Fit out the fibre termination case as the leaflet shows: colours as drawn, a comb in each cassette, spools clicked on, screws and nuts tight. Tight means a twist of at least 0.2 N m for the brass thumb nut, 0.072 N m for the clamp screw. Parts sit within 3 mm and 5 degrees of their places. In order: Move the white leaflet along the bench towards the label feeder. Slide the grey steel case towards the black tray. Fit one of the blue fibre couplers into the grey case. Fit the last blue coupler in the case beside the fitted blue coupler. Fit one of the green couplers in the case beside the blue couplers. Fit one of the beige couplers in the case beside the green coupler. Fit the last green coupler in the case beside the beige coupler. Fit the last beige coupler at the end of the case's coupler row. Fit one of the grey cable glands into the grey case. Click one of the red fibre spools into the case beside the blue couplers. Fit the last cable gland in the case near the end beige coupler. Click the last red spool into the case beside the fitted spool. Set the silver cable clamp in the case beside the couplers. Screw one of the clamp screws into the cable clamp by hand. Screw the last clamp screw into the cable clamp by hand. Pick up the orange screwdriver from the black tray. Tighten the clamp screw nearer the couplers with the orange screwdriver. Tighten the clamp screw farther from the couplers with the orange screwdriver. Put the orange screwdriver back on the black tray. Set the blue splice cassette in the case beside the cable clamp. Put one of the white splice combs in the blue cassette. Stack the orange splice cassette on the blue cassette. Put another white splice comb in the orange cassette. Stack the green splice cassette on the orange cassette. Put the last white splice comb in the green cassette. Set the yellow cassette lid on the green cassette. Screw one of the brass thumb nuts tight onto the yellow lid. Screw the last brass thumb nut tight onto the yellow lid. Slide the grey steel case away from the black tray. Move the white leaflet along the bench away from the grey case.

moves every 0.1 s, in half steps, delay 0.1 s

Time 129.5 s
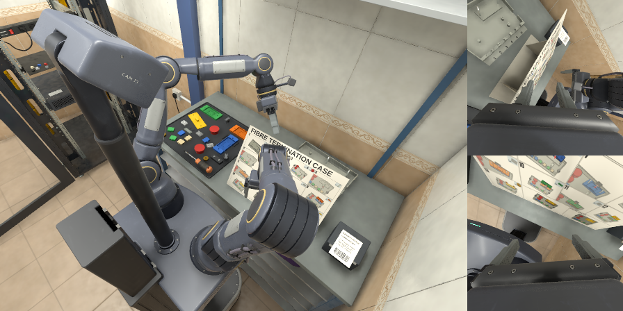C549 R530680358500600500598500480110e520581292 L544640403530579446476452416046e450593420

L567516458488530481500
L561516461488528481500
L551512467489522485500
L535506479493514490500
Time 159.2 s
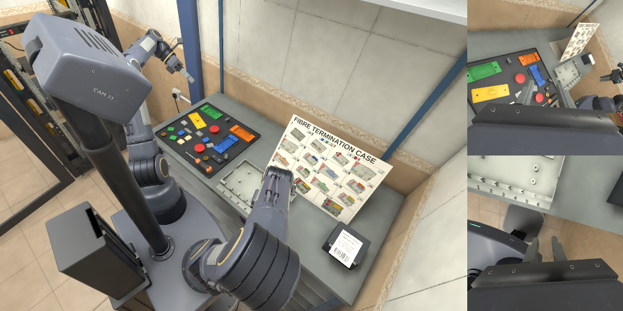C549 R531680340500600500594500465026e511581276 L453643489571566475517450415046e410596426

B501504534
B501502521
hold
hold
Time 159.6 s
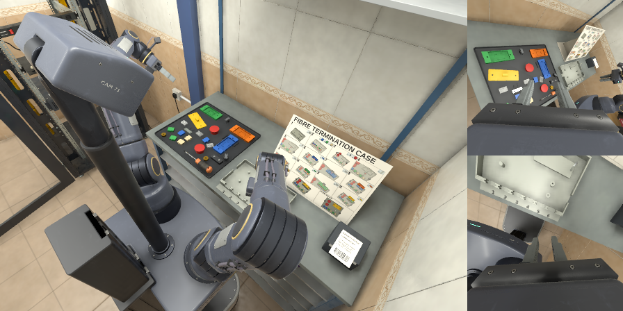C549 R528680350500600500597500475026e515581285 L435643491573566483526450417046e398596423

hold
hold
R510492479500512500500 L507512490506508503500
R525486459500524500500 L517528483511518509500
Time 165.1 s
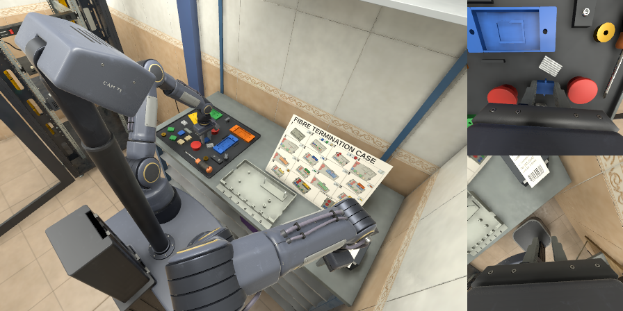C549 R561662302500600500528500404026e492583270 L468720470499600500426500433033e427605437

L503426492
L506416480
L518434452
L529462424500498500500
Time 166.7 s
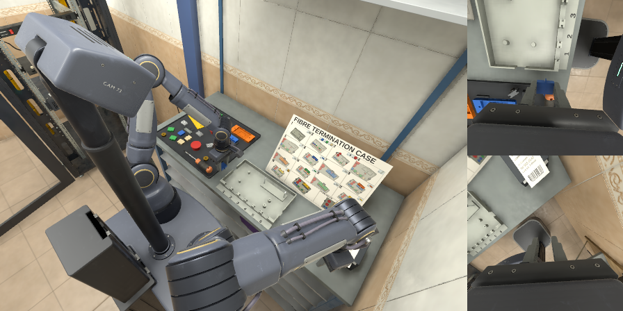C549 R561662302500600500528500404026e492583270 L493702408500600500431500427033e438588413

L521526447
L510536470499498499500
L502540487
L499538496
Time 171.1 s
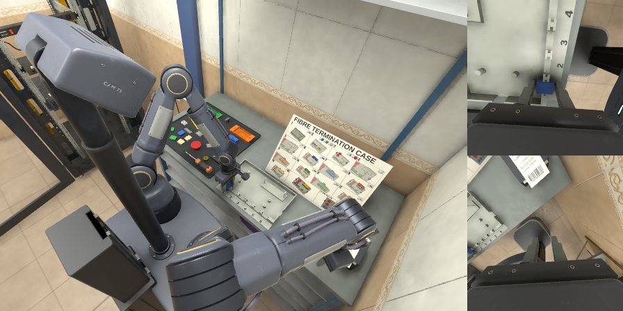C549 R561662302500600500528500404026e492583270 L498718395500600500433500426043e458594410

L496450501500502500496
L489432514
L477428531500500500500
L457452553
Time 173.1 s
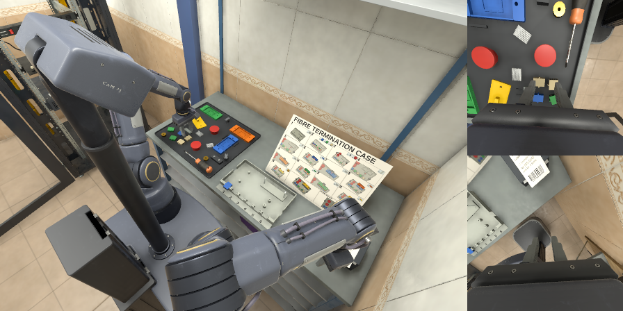C549 R561662302500600500528500404026e492583270 L444702468500600500432500427039e411591420

L445510573
L460522553
L476532529
L487538513
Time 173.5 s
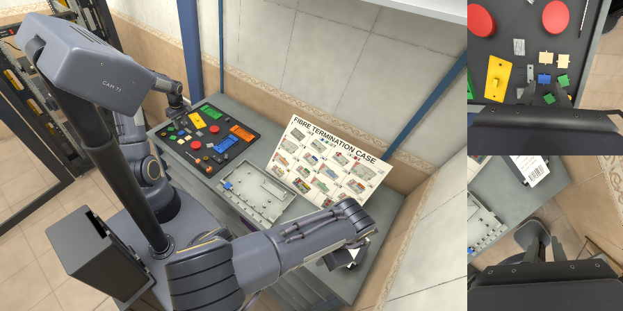C549 R561662302500600500528500404026e492583270 L434706482500600500432500427039e409596427

L496536504
L500522500
hold
hold
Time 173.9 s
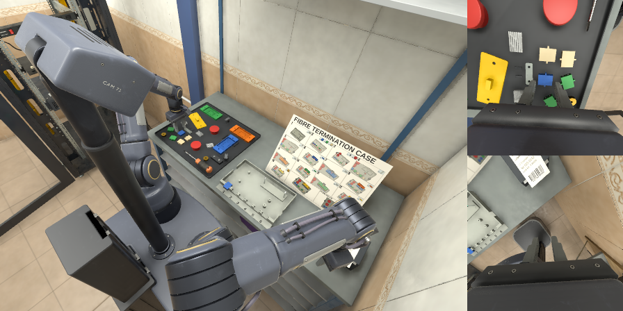C549 R561662302500600500528500404026e492583270 L433712483500600500432500427039e410600431

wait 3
L500498497
L501498496
hold
hold
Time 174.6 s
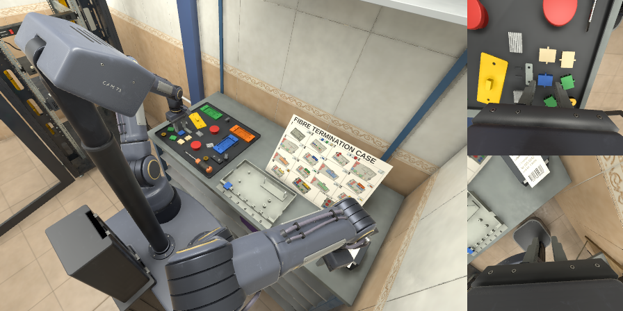C549 R561662302500600500528500404026e492583270 L433712483500600500432500427039e410600431

hold
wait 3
L499516499
L499536499
L499540499
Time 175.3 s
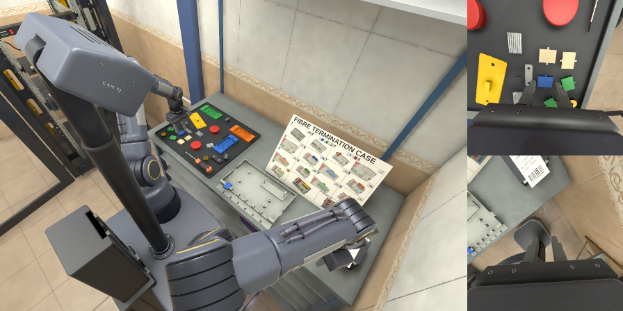C549 R561662302500600500528500404026e492583270 L433713483500600500432500427039e410600432

L499532499500498500484
L499518499500500500500
hold
hold
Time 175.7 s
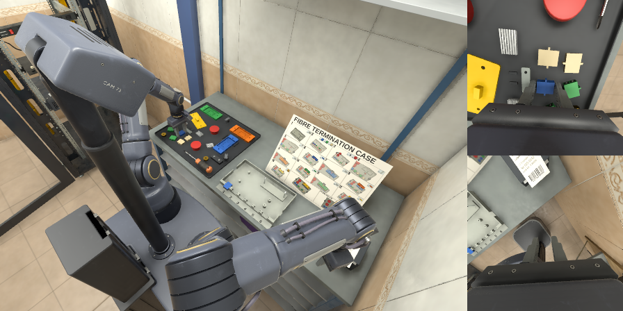C549 R561662302500600500528500404026e492583270 L433720483500600500432500427035e411604435

hold
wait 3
L500474497
L500446497
L504422490
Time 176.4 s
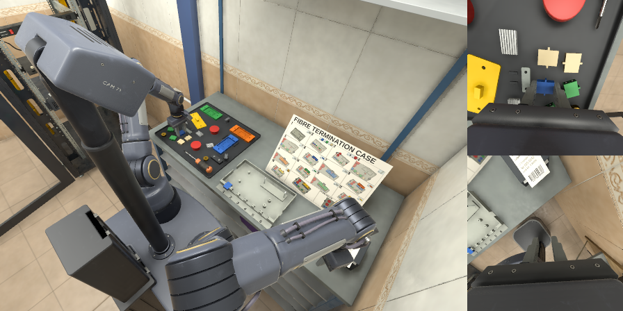C549 R561662302500600500528500404026e492583270 L433718483500600500432500427033e411603434

L513414479
L535434452
L553466429
L562486417
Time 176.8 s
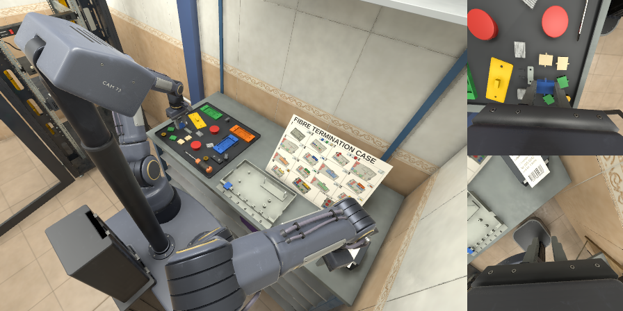C549 R561662302500600500528500404026e492583270 L437703478500600500432500427033e410594424

L565494415
L565498412
L563500413
L563500416
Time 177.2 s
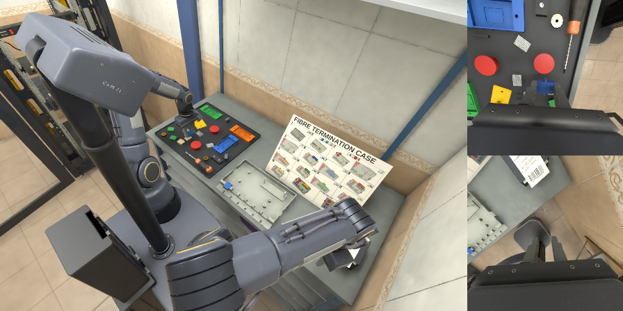C549 R561662302500600500528500404026e492583270 L451701460500600500432500427033e412589418

L565500415
L565498415500500500500
L565498415
L565498412
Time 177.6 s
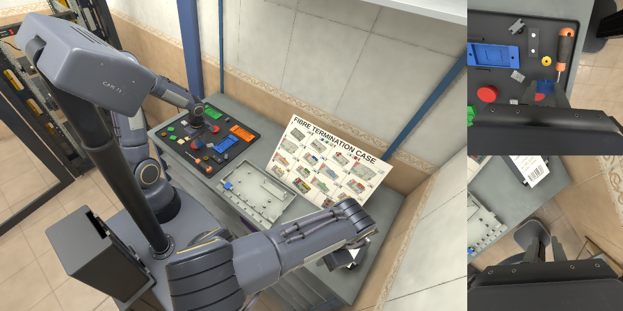C549 R561662302500600500528500404026e492583270 L465701441500600500432500427033e417587415

L562500415
L562500415
L563500416
L563498416
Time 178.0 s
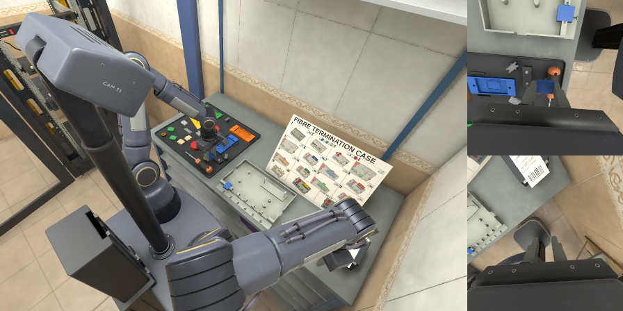C549 R561662302500600500528500404026e492583270 L480701423500600500432500427033e426587414

L565498415500498500500
L563500416
L562500415
L560506419
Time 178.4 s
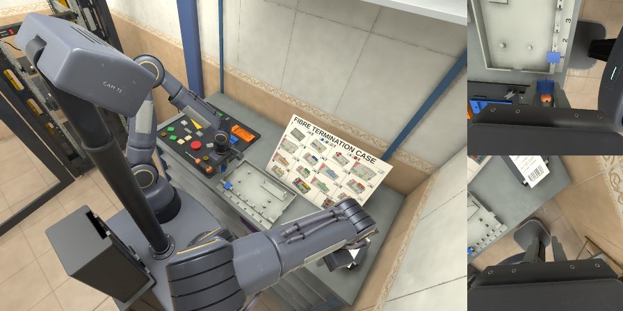C549 R561662302500600500528500404026e492583270 L494701404499600500432500426033e439588412

L553514429
L536526448
L519536471
L507540487
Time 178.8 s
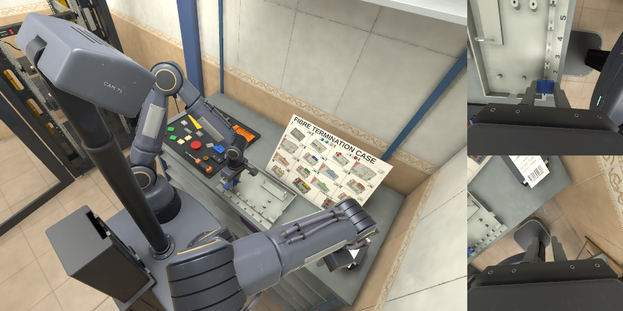C549 R561662302500600500528500404026e492583270 L505704389499600500432500426033e454591407

L501538496
L497524500
hold
hold
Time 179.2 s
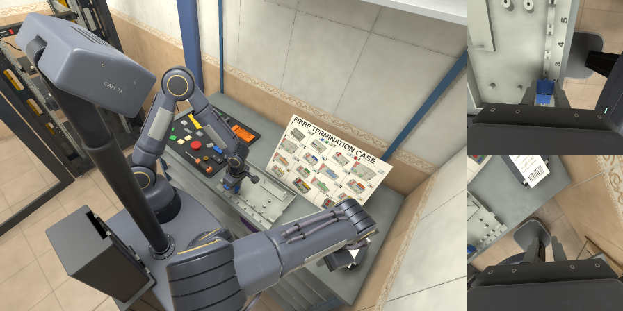C549 R561662302500600500528500404026e492583270 L507712388499600500432500426033e461594407

hold
hold
hold
L496500501
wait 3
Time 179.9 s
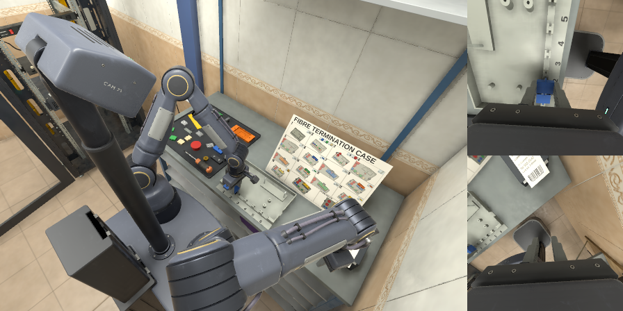C549 R561662302500600500528500404026e492583270 L506712388500600500432500426033e460594407

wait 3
L499500501
L499504501
L497508500
L497510500501500499500
L497510500
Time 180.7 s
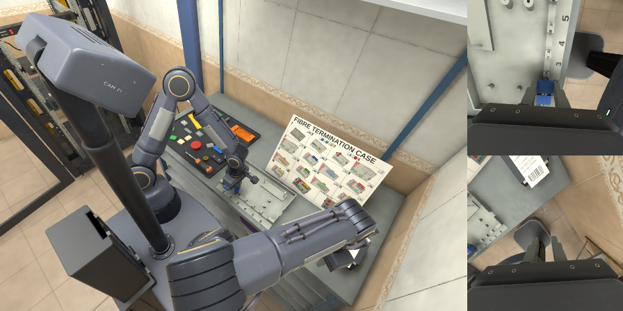C549 R561662302500600500528500404026e492583270 L507714388500600500432500426033e461594407

L497508500
L497508500
L497508500
L497508500
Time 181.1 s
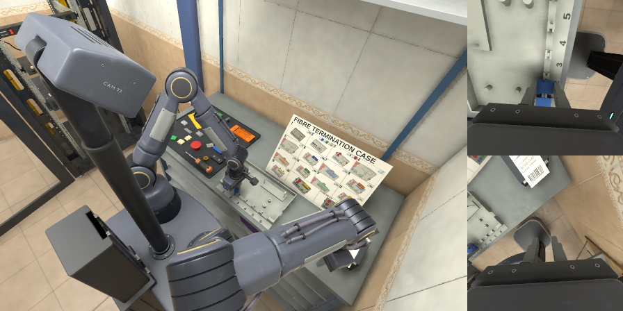C549 R561662302500600500528500404026e492583270 L506716388500600500432500426033e463595407

L497510500
hold
L497502500
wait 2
L497498500
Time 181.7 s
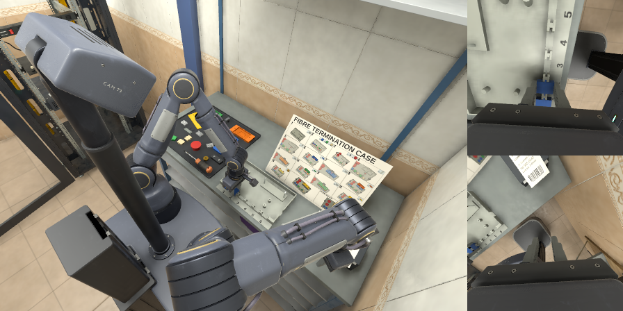C549 R561662302500600500528500404026e492583270 L506717388500600500432500426033e464596407

hold
hold
hold
L497500500500500500510
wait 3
L499500499
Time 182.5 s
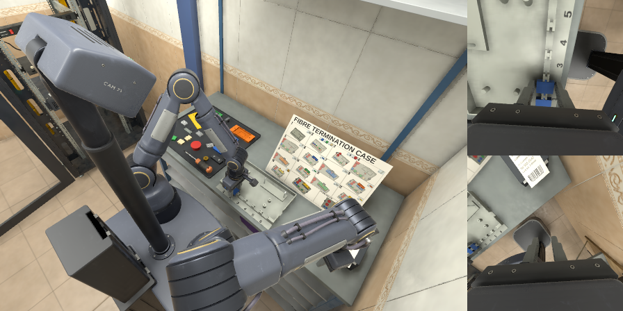C549 R561662302500600500528500404026e492583270 L506717388500600500432500426043e464596407

hold
hold
hold
L499474501
L496448504500500500503
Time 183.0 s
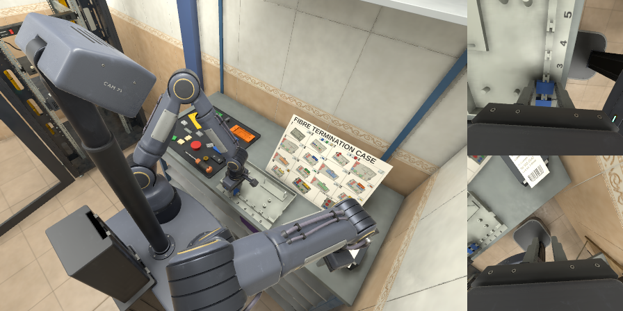C549 R561662302500600500528500404026e492583270 L506717388500600500432500426043e464596406

L484430513500492500500
L471428525500482500500
L457454539500474500500
L447482552500466500500
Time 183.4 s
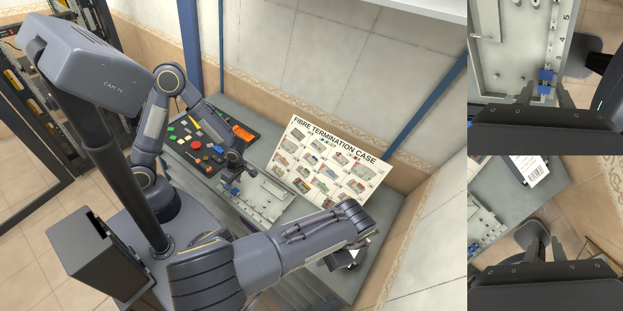C549 R561662302500600500528500404026e492583270 L504704391500600501437500422046e452590407

L443496556500462500500
L443498556500462500500
L443500556500462500500
L443500556500462500500
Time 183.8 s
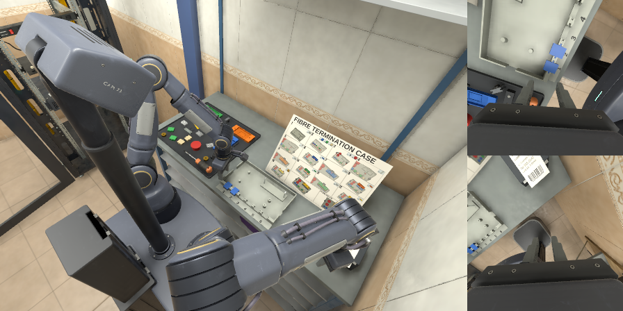C549 R561662302500600500528500404026e492583270 L492702402500600500460500408046e440586409

L443500556500464500500
L441500557500462500500
L444500557500462500500
L447498554500464500500
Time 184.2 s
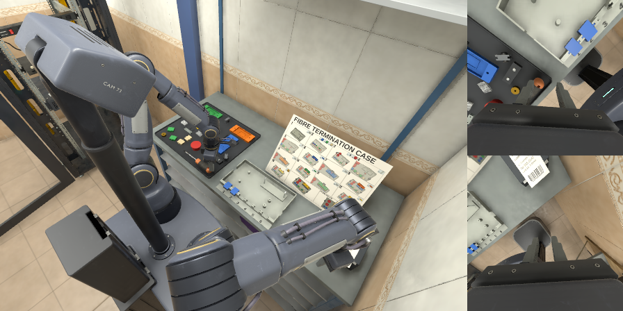C549 R561662302500600500528500404026e492583270 L480702415500600500488500401046e429585409

L444498554501462501500
L443500556501462501500
L444500554500464500500
L446500556500464500500
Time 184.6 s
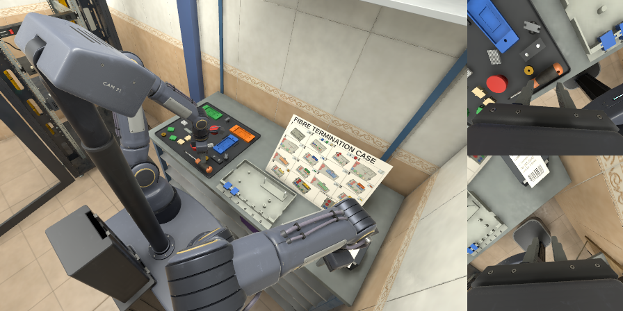C549 R561662302500600500528500404026e492583270 L468702427500600500516500401046e421584409

L446500556500462500500
L446498556501462501500
L446498553501464501500
L444500554500464500500
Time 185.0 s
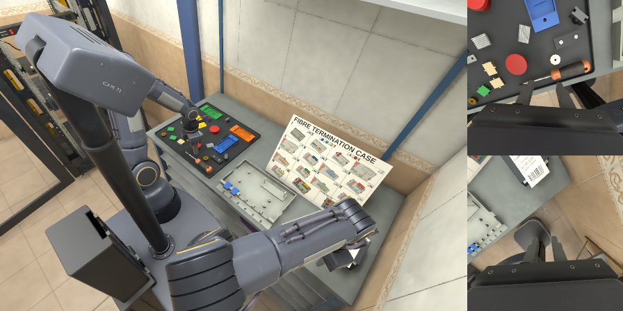C549 R561662302500600500528500404026e492583270 L458702438501600500540499408046e416584409

L444500554500464500500
L446500556501462501500
L446500556501462501500
L443500556500462500500
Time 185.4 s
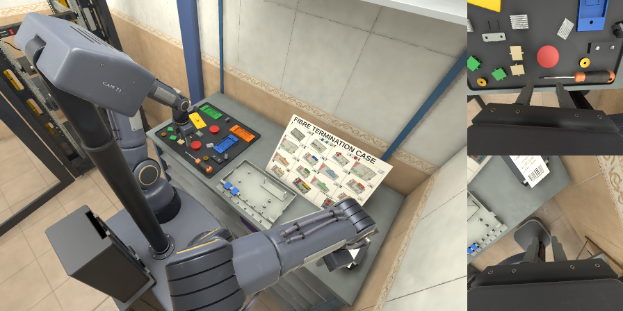C549 R561662302500600500528500404026e492583270 L445702451500600500566500425046e414585410

L443500556500462500500
L444500554500462500500
L446502553500464500500
L450506552500466500500
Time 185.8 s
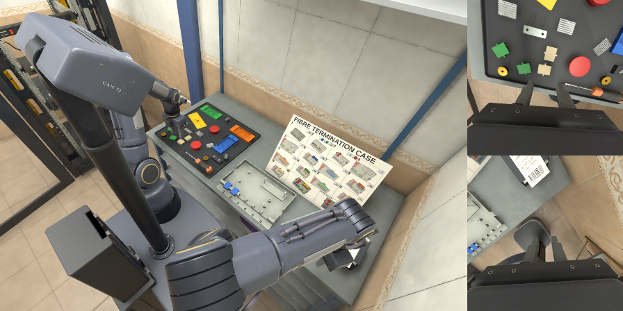C549 R561662302500600500528500404026e492583270 L434703462500600500583499444046e414587414

L460520539501474501500
L473534524501482501500
L487542513
L496540504500496500500
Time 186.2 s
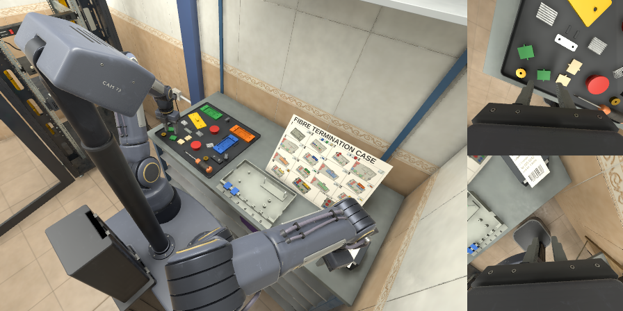C549 R561662302500600500528500404026e492583270 L424707472500600500594500466046e415591421

L500522500
L500506497
hold
hold
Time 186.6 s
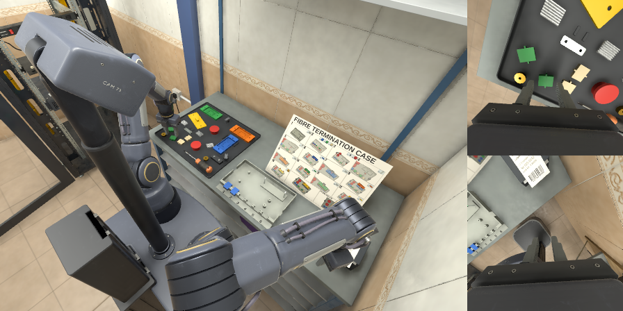C549 R561662302500600500528500404026e492583270 L423713473500600499594500467046e416594425

hold
hold
hold
L501498499
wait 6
L500516500501502499500
L500534500
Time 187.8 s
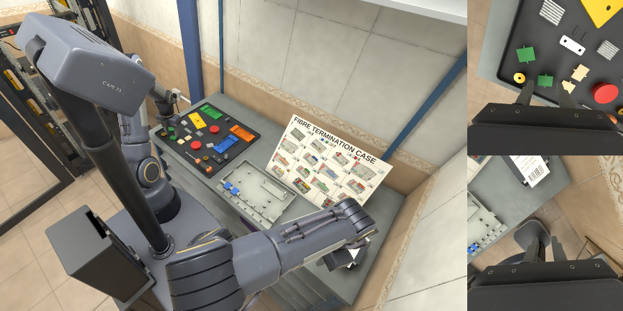C549 R561662302500600500528500404026e492583270 L424712473500600499594500467046e416593425

L500536500
L499528499501500501477
L499516499
hold
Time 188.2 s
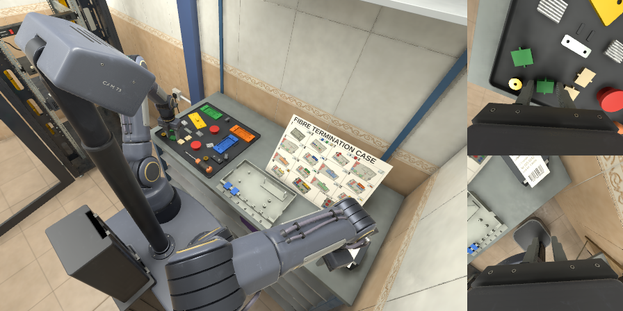C549 R561662302500600500528500404026e492583270 L424720473500600500594500466046e417597429

hold
hold
hold
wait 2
L500472497
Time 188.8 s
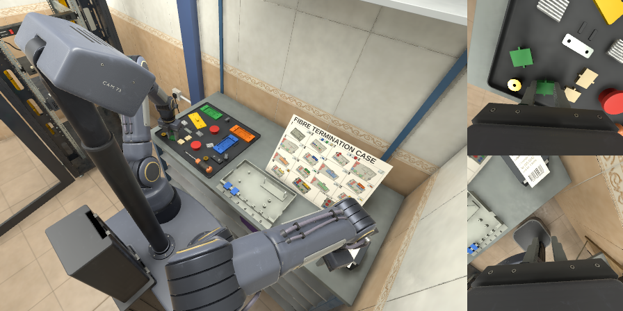C549 R561662302500600500528500404026e492583270 L424720473500600501594500466033e418597429

L500444497500502500500
L507420490500506500500
L517412480500510500500
L534436461500522500500
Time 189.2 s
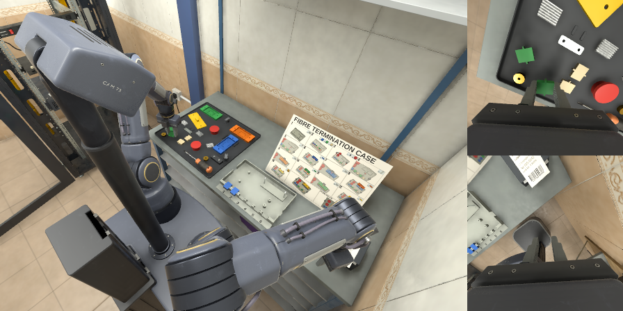C549 R561662302500600500528500404026e492583270 L424713473500600501594500465033e416592422

L552470444500534500500
L560490436500538500500
L559498437499538499500
L560500436497538500500
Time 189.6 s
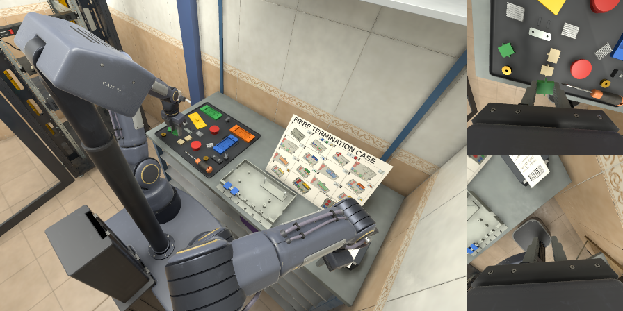C549 R561662302500600500528500404026e492583270 L435701462500600501584501445033e413586412

L560500436500538500500
L559498437500538500500
L562498434500538500500
L562500434500538500500
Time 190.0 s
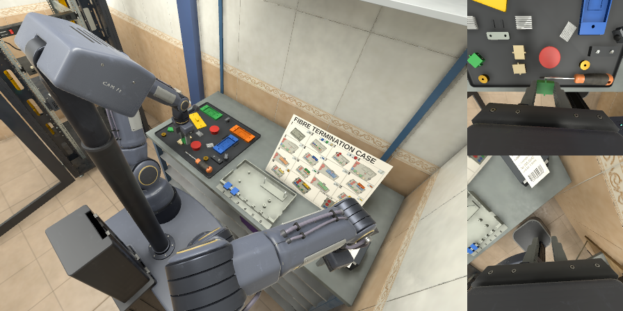C549 R561662302500600500528500404026e492583270 L448701449500600501564501423033e414584409

L559500437499538499500
L559500437499538499500
L559498437500538500500
L557498436500538500500
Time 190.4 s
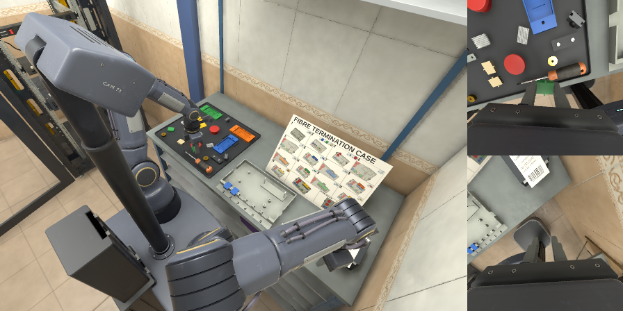C549 R561662302500600500528500404026e492583270 L461701435500600501539501408033e418584408

L560500436499538499500
L560500436499538499500
L560500436500538500500
L559500437500538500500
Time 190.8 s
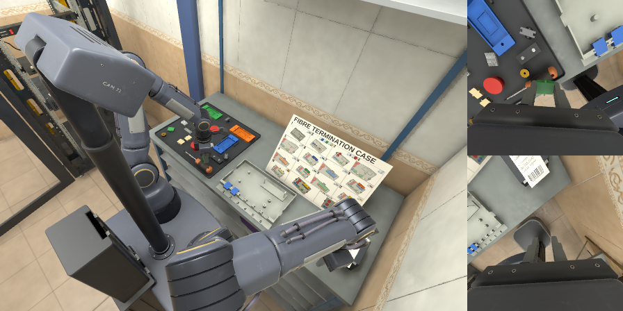C549 R561662302500600500528500404026e492583270 L475701421500600501512501401033e425584408

L559498437499538499500
L559498437499538499500
L560500436500538500500
L560500436500538500500
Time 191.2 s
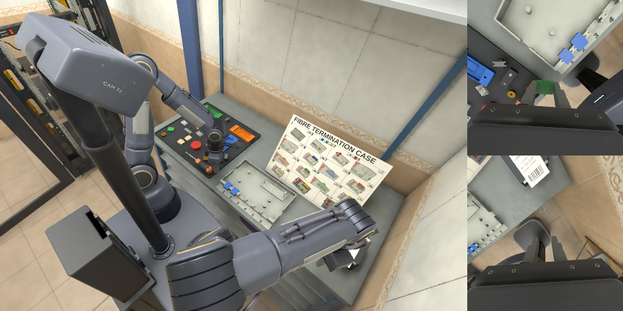C549 R561662302500600500528500404026e492583270 L486701409500600501486501401033e435585408

L559498437500538500500
L559498437499538499500
L559500437499538499500
L557504439500538500500
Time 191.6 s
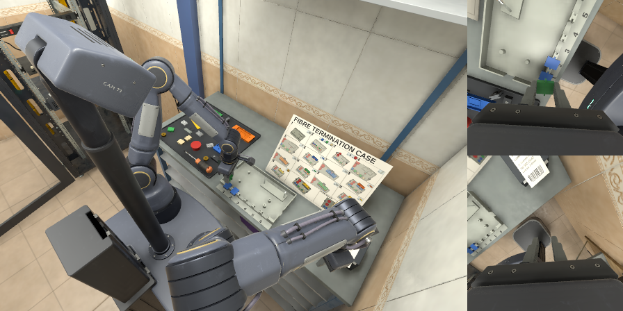C549 R561662302500600500528500404026e492583270 L501701393500600501455501411033e448587406

L552510444500534500500
L537526458499524499500
L522538473499514499500
L509544489500508500500
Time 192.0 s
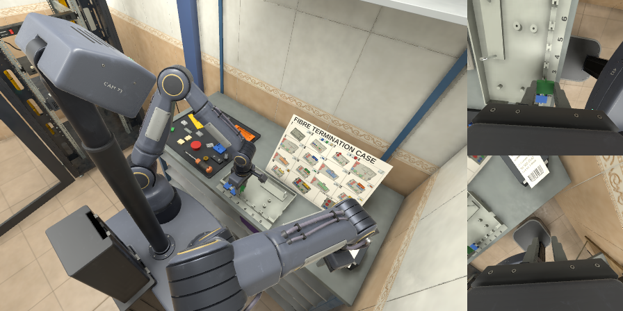C549 R561662302500600500528500404026e492583270 L513704382500600500435500424033e460592404

L500540497
L497524500
hold
hold
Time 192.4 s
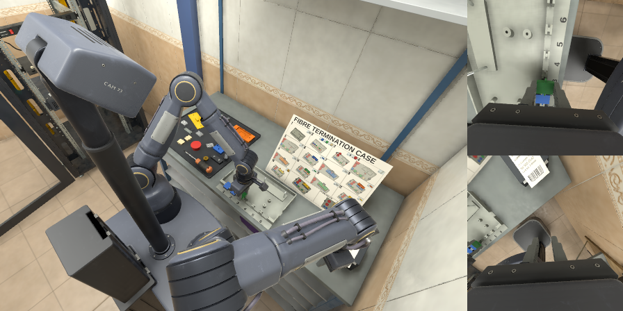C549 R561662302500600500528500404026e492583270 L514712380500600500432500427033e467596403

hold
hold
hold
L496498501
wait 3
